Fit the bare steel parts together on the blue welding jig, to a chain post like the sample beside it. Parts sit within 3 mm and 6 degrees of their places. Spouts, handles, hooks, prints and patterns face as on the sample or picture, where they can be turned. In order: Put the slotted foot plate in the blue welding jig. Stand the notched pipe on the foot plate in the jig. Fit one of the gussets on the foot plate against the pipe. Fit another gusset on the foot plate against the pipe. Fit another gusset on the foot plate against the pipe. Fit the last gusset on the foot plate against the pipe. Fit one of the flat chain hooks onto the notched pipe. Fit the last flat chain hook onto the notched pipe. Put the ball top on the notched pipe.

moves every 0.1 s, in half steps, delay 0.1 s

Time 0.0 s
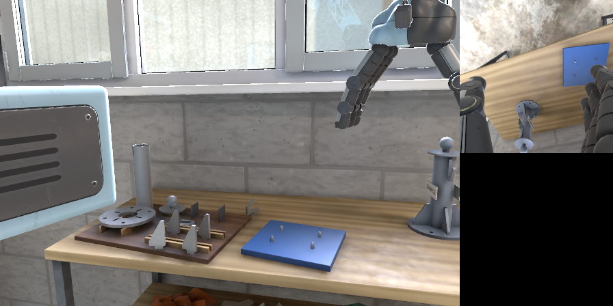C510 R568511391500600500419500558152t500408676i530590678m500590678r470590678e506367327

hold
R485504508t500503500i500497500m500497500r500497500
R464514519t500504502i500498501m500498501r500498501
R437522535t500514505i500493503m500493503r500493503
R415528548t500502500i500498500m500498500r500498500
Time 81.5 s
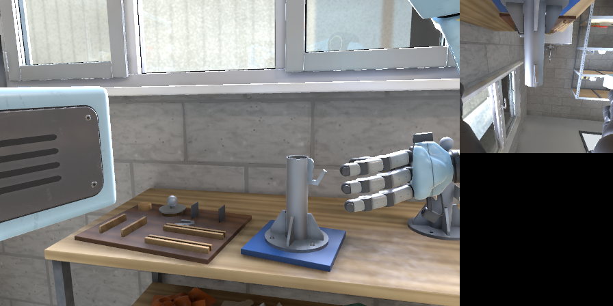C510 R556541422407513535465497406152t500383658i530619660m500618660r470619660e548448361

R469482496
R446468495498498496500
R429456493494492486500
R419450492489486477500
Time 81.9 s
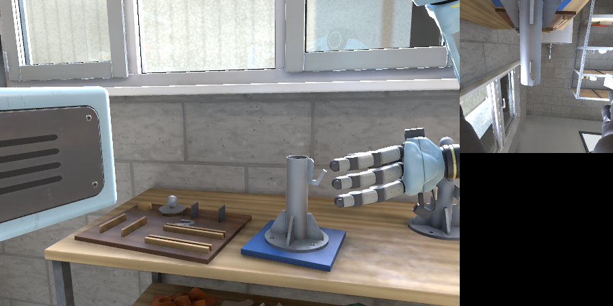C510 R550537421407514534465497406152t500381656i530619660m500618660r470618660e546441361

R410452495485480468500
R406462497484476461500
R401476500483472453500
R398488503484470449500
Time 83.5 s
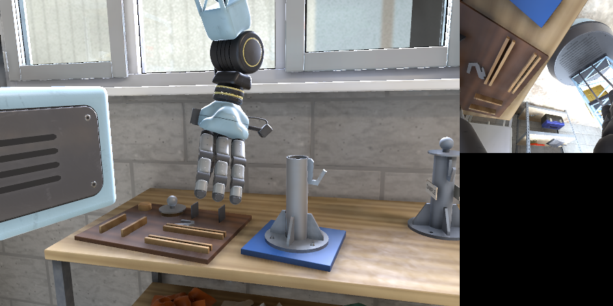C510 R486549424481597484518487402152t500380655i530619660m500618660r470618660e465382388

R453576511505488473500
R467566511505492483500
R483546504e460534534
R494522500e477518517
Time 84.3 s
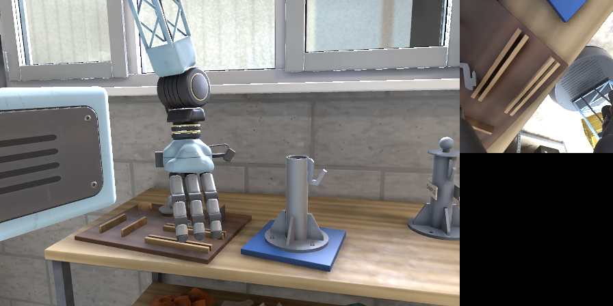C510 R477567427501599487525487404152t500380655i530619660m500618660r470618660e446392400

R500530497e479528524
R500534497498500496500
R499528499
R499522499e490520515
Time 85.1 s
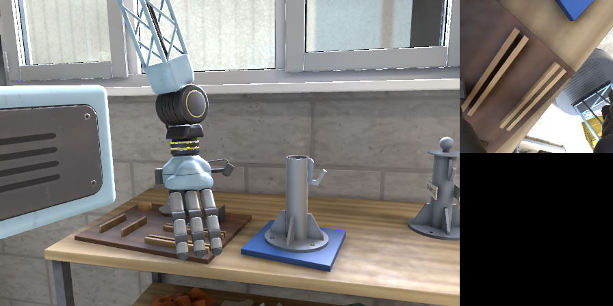C510 R477575427503599487525487404152t500380655i530619660m500618660r470618660e441400406

R528502511t500501501e496514510
R523500513e494516510
R525500514t500501502e491516510
R524502516e488518511
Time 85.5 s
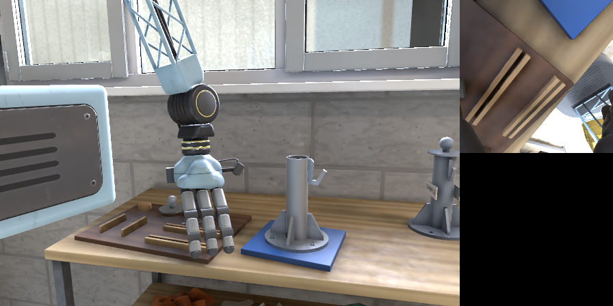C510 R483575429503599487525487404152t500380655i530619660m500618660r470618660e442402408

R521502516e489518512
R521502519t500502502e487520512
R521502519e485520514
R520502520t500502502e485522514
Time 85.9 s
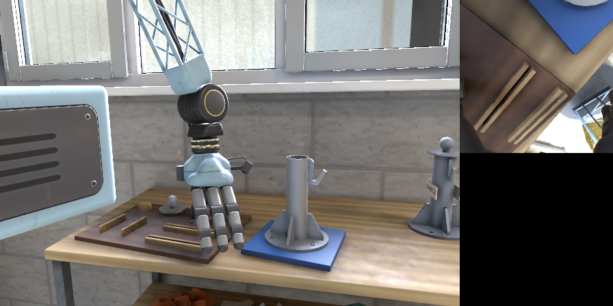C510 R487575432503599487525487404152t500379656i530619660m500618660r470618660e441404409

R520502520t500503502e485522514
R518502519
R518502522
R518502522t500502501
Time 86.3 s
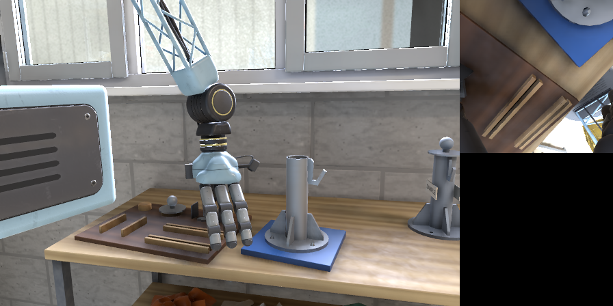C510 R491575437503599488525487404152t500381656i530619660m500618660r470618660e440407411

R517500520t500501500
R511488512
R504474504
R500456500
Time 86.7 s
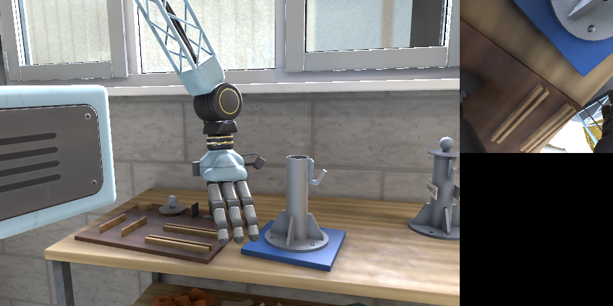C510 R495574440503599487525487404152t500382656i530619660m500618660r470618660e440409412

R500446500t500499499
R500448500
R500458500
R500478500t500499500
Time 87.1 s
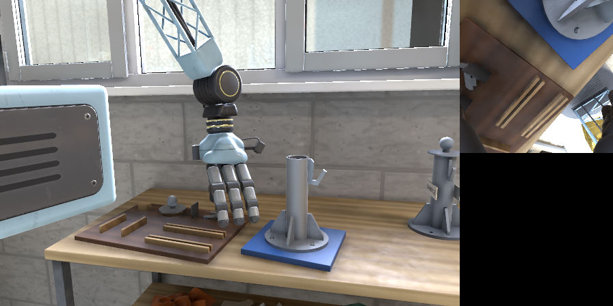C510 R495564441503599487525486404152t500381656i530619660m500618660r470618660e437403408

R501492499t500499500
hold
R500500500
R500500500500498500500
Rt500504504i500501500m500497503r500502499
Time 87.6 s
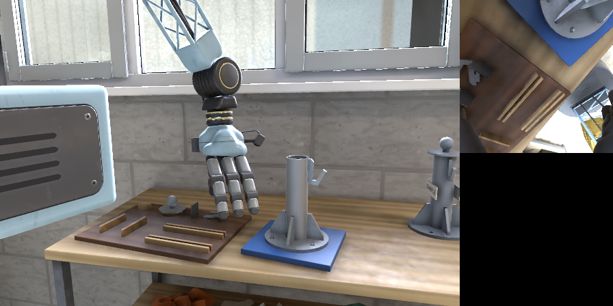C510 R495562440503599486524486404152t500380656i530619660m500618660r470618660e436401407

Rt500512511i500502499m500488509r500504498
Rt500521517i500504499m500478515r500502500
Rt500524517i500500501m500476515r500504498
Rt500519512i500502499m500482510r500503498
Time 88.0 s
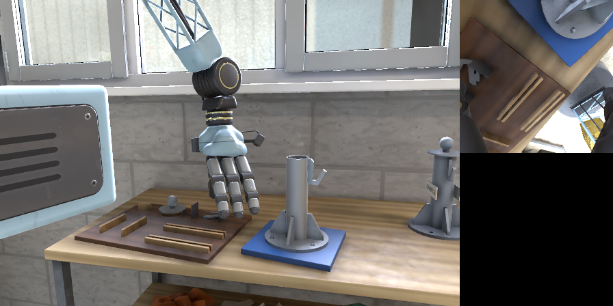C510 R495562440503599486525486404152t500388664i530621659m500608668r470621659e436401407

Ri500502498r500502499
Rr500502499
hold
R499498501500504500500t500503500m500497500
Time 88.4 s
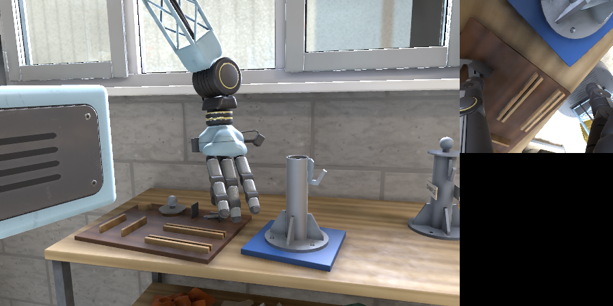C510 R495562440503599486525486404152t500406675i530624658m500591678r470625657e436401407

R496496510500518500500t500506500m500494500
R491494519501536501500t500508500m500491500
R487492526501552501500t500510500m500490500
R489490528503562500500t500510500m500490500
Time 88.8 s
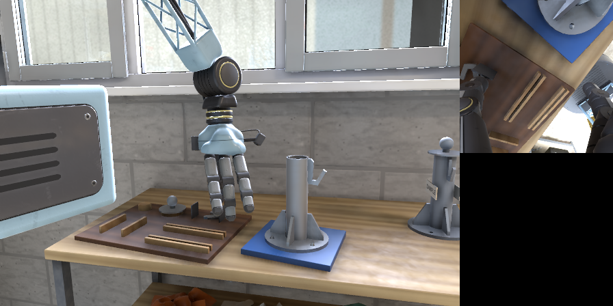C510 R494561442501599486513486402149t500413676i530624657m500584678r470625657e435402408

R489490525503568500500t500509500m500490500
R491492522503568500500t500508500m500489500
R490492520503568500500t500506500m500489500
R491494519503568500500t500506499m500488500
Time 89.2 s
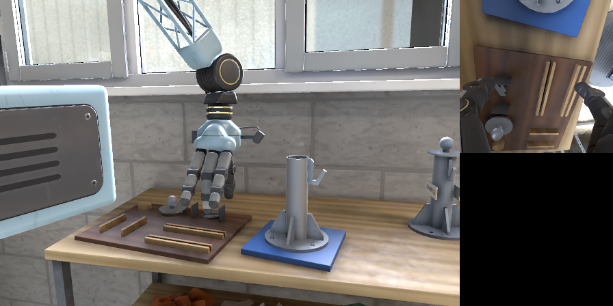C510 R491559448496599489466488407125t500423676i530624657m500572678r470625657e430405409

R491496519503568500500t500507499m500489500
R493496517503568500500t500508499m500488500
R491496519501568499500t500508500m500488500
R491498519503568497500t500509500m500488500e479510503
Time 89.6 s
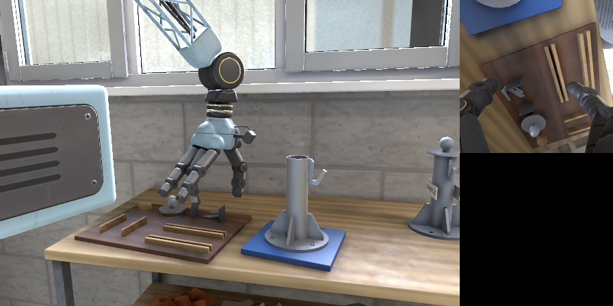C510 R489558452492599493426490434104t500431676i530624657m500558678r470625657e425408411

R490500518503566497500t500509500m500488494
R494498516501568499500t500510500m500488489
R491500516501568499500t500510500m500489485
R491502519500568497500t500510500m500490487
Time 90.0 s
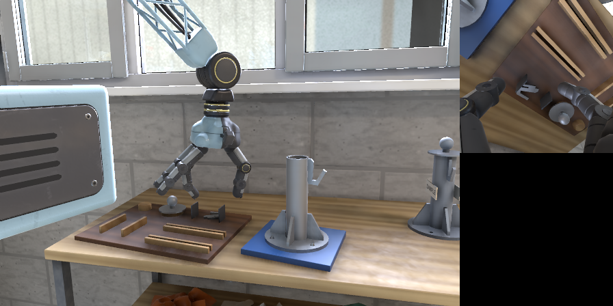C510 R488557456492600497403492477078t500440676i530624657m500542673r470625657e420411411

R491504519500568497500t500509498m500490492
R491504519500568497500t500510494m500490497
R491506516500568497500t500511488m500490499
R493508517500568497500t500511485m500495500
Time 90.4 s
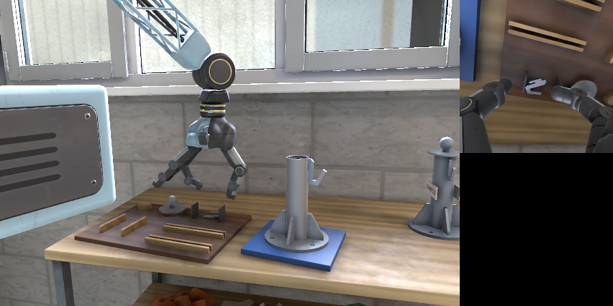C510 R486558460494600500404494526055t500451674i530624657m500530660r470625657e413416413

R491510519500568497500t500510487m500495500
R493514517500568497500t500510492
R491516516499566499500t500508497
R494518516499568499500t500507500
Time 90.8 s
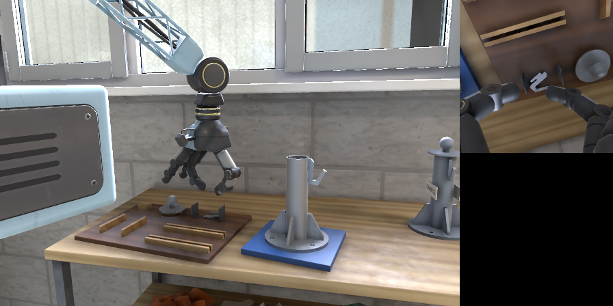C510 R484560464497600502428497569034t500465658i530624657m500523660r470625657e406422414

R495522517499568499500t500505501
R495526514499564499500t500506501
R498528509499554499500t500505500
R499526504499542499500t500501499m500497499
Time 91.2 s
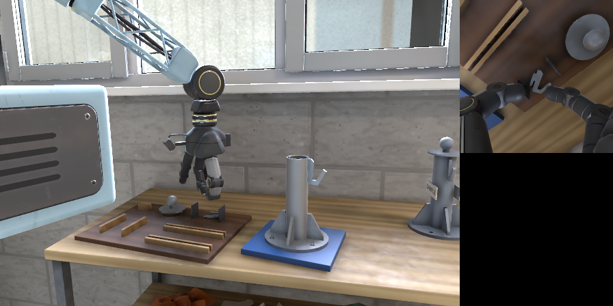C510 R483565467499600500468499595026t500472658i530624657m500522660r470625657e401431416

R500516503500524500500t500503498i500496504m500493497r500497503
Rt500502500i500501500m500501500r500499500
Rm500502501
Ri500501499r500502498
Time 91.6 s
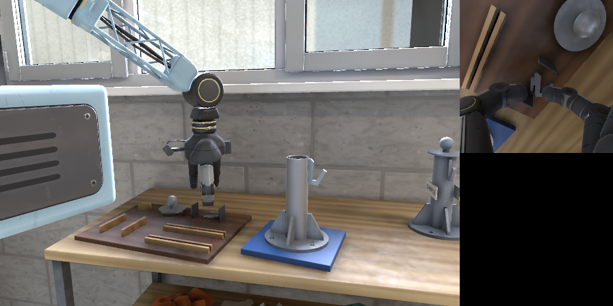C510 R483568468500600500488500599019t500476657i530623658m500518659r470623658e400436417

hold
Ri500502498
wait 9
R500516500
R501534501497500500500
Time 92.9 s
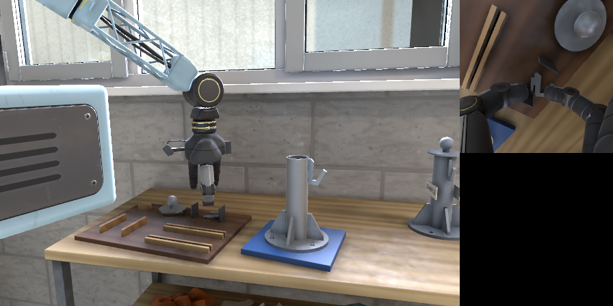C510 R483568468500600500488500599021t500477658i530623659m500521660r470625656e400436417

R503542503
R501536501
R501530499
R501524499
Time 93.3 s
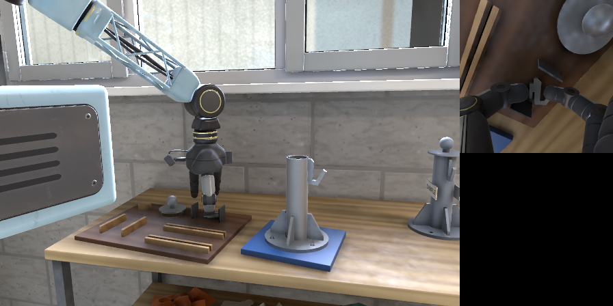C510 R483576468499600498488502599021t500477658i530623659m500521660r470625656e402442419

R500516500
hold
hold
Rt500502500i500502498m500498500
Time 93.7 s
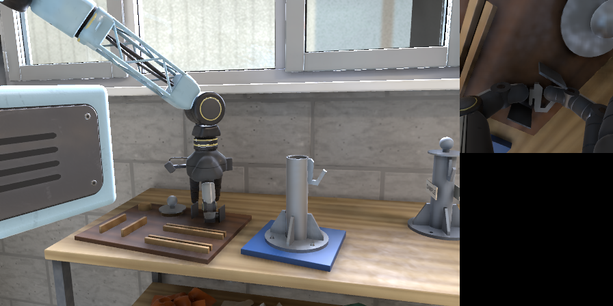C510 R483579468500600499488501599021t500477658i530623659m500521660r470625656e402443419

Rt500505500m500495500
hold
Rt500504500m500495500
Rt500499500m500499500
Rt500500499i500502498m500497498r500498502
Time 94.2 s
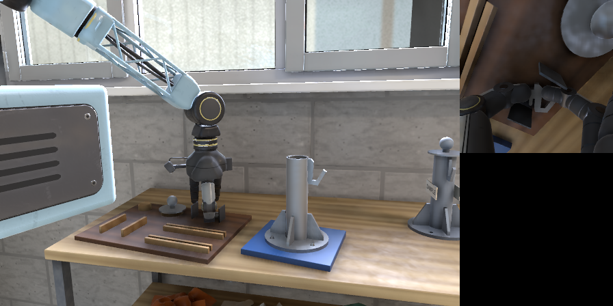C510 R483579468500600499488501599013t500480658i530622659m500517660r470625656e402443419

Rt500501498i500499501m500495497r500493506
Rt500503498i500497502r500493506
Ri500497503m500496499r500493506
Ri500497502r500493505
Ri500495504
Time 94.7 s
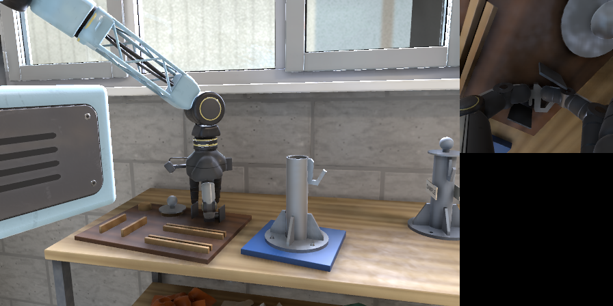C510 R483579468500600499488501599012t500480657i530619662m500516659r470619662e402443419

hold
R500498500i500495503r500497502
R500494500
R500490500
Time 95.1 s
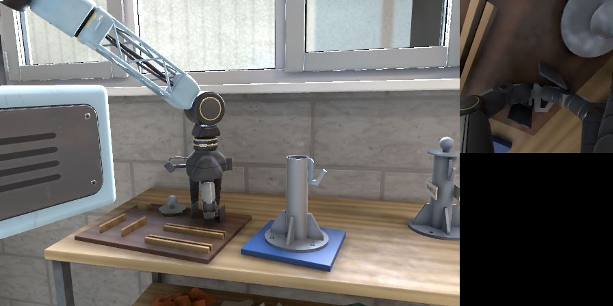C510 R483579468500600499488501599012t500480657i530614666m500515659r470613666e402443419

R501486499t500504499i500497502m500495498r500497502
R501482501i500495503m500494497r500495503
R501480501t500505498i500494504m500493497r500494504
R500478500i500493504m500492496r500493504
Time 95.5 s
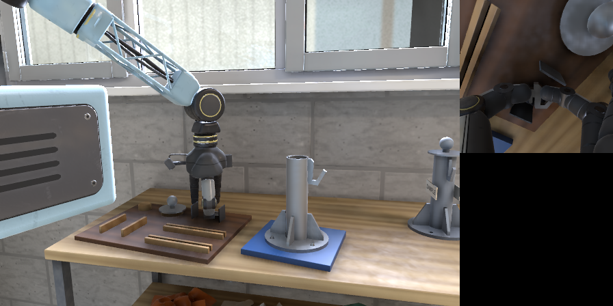C510 R483576468500600499488501599011t500481658i530610668m500515660r470610668e402441419

R500480500t500506497i500493504m500491496r500493504
R500480500i500492504m500490495r500494503
R501482499i500493504r500493503
R501488499
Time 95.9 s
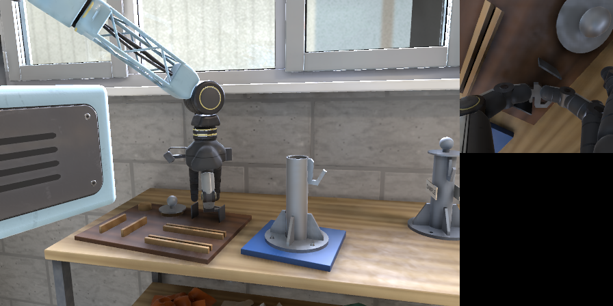C510 R483572468500600499487501599011t500481658i530602673m500515660r470602673e401439418

Rt500507497i500496502r500495502
hold
R500498500
R500494500
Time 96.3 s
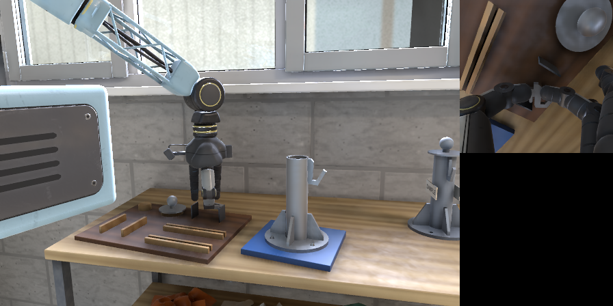C510 R483571468500600499488501599011t500481658i530596676m500515660r470596675e401438418

R501480499501498499500
R503460497501496499500
R505432494501492499500
R511414488501488496500
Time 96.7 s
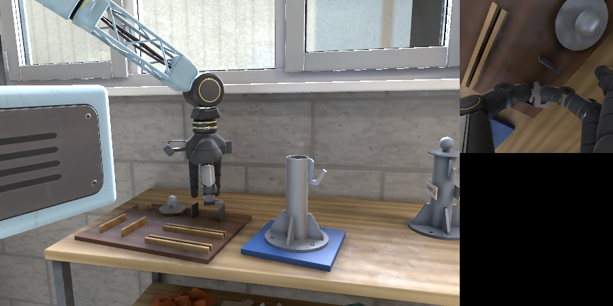C510 R484567468500600499486501599011t500481658i530596676m500515660r470595675e400435417

R517404481501482496500
R524404473501480496500
R532406467502478494500
R536410460502476494500
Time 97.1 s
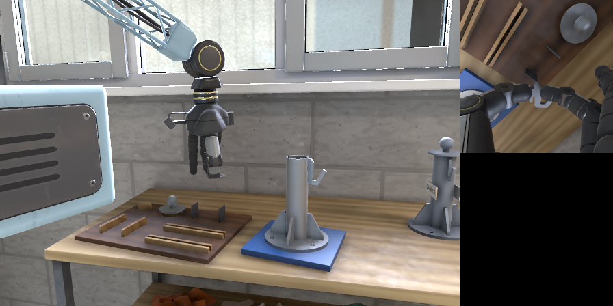C510 R487548464503600501475500597011t500481658i530596676m500516660r470595675e399422411

R542416452502476494500
R551424449502474494500
R558432444504474493500
R560440438504474493500
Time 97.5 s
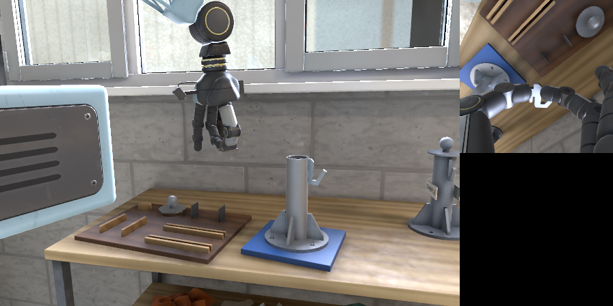C510 R495531455506600505458498591011t500481658i530596676m500516660r470595675e401407404

R566448435502476494500
R571458435504476496500
R575474433504478496500
R578488433504480496500
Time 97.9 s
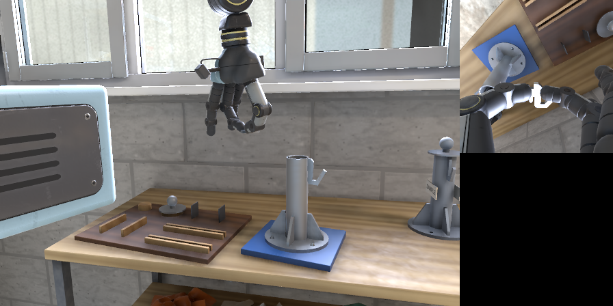C510 R509520442509599510442497581011t500481658i530596676m500516660r470595675e409394397

R577510437503484497500
R570528445503486497500
R551540460
R530538478500496497500
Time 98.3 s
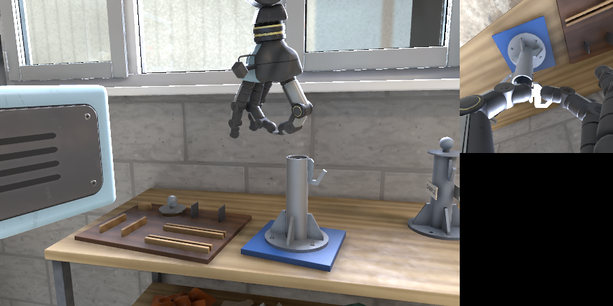C510 R524521429509599514432496573011t500481658i530596676m500515660r470595675e425388396

R512526492
hold
hold
hold
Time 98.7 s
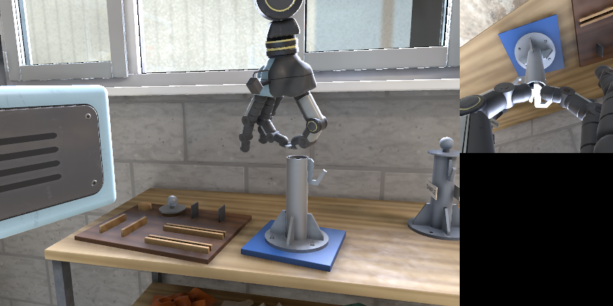C510 R528527427510599514430497572011t500481658i530596676m500515660r470595675e430390398

R497508500
R496518502
R496520502499500499500
R497518500
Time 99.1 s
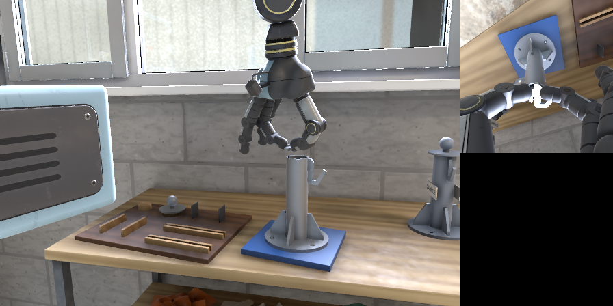C510 R527529427510598514430497572011t500481658i530596676m500515660r470595675e430391399

R497514500
R500512500
R500508500
hold
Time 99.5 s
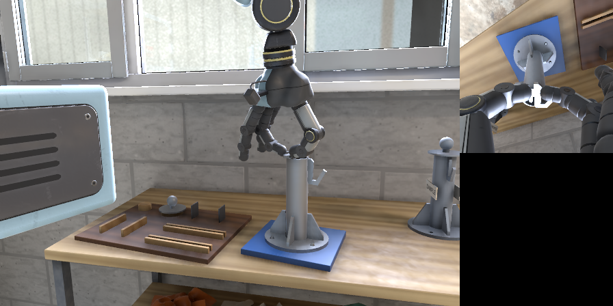C510 R527532427510599513430498572011t500481658i530596676m500515660r470595675e430393401

hold
hold
Rt500505497i500499500m500492496r500499501
Rt500502499m500497499r500499500
Rt500499500i500501500m500501500r500500499
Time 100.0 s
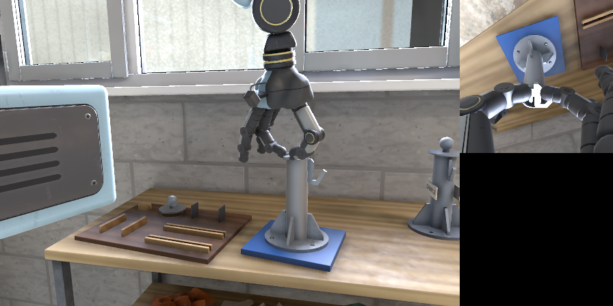C510 R527532427510599514430498572011t500481658i530595676m500515660r470595676e430393401

Ri500501500r500501500
Rt500498500m500502500r500501500
Rt500497500i500508496m500503500r500509496
Rt500495500i500517491m500506500r500518490
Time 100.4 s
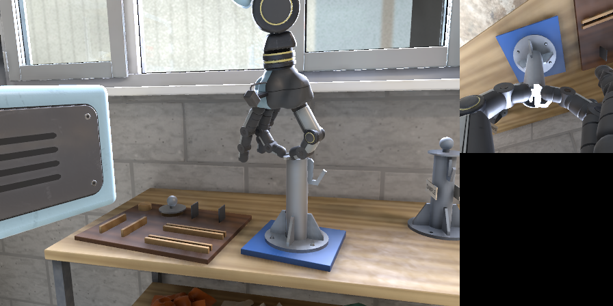C510 R527532427510599514430498572013t500480658i530596676m500516660r470596675e430393401

Ri500520488r500520488
Ri500516489r500519488
Ri500512491r500512491
Ri500509493r500508493
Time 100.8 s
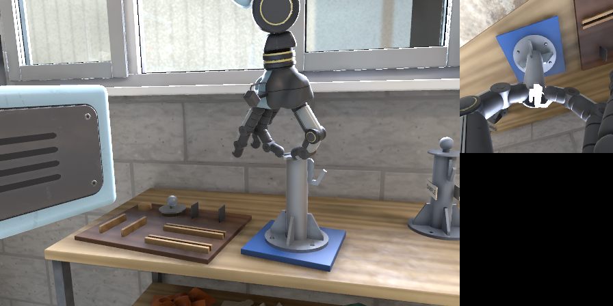C510 R527532427510599514430498572022t500476658i530615665m500522660r470616664e430393401

R500494500i500506495r500504496
R500488500r500503497
R500480500i500501499
R501472499i500503497
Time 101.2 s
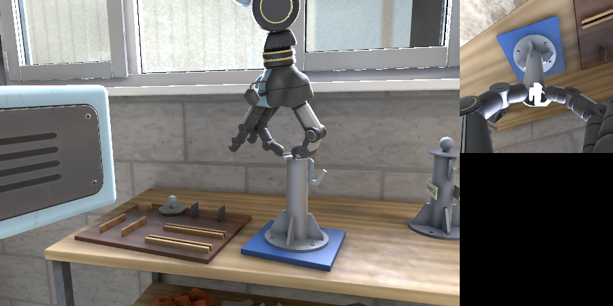C510 R527531427510599514430498572023t500476658i530623659m500522661r470623658e429392400

R501466499
R500462500r500501500
R500462500
R500464500
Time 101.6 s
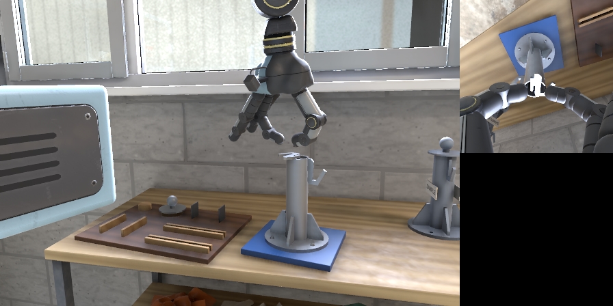C510 R527525427511599514430497572023t500475658i530622659m500522660r470625657e427389397

R501478499
R501492501
hold
R500500500
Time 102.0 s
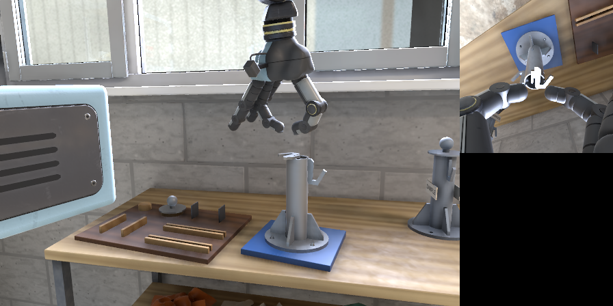C510 R527520427510599514430497572023t500475658i530622659m500522660r470625657e426387395

hold
hold
Rt500498502m500503502
Rt500484514m500517513
Rt500461521m500542520
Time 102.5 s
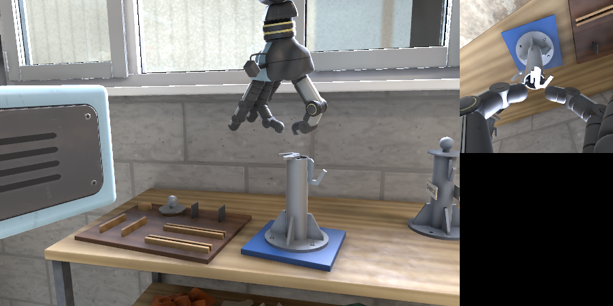C510 R527520427510599513430498572024t500475658i530622659m500523661r470625657e426387395

Rt500444517m500556516
Rt500446506m500550505
Rt500468499m500531498
Rt500482496
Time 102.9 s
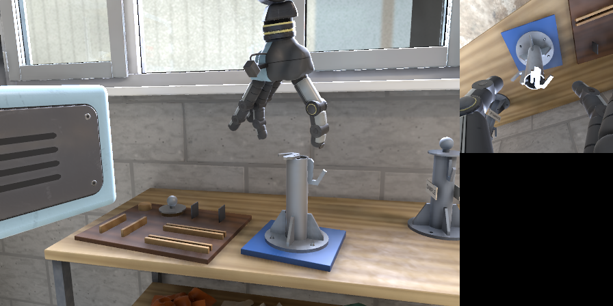C510 R527520427510599513430498572128t500425680i530622659m500577681r470625657e426387396

hold
hold
R500498500
Re498502493
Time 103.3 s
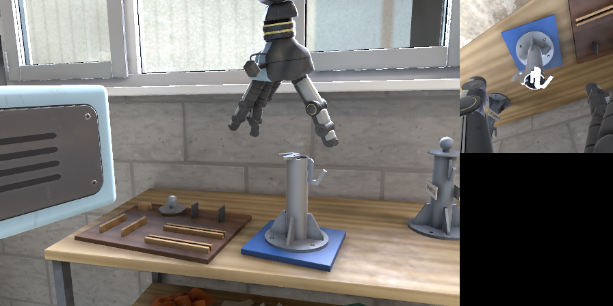C510 R527520427510599513430498572152t500408676i530622659m500591678r470625657e426387396

Re495506490
Re492514488
Re491516486
R500498500e489522485
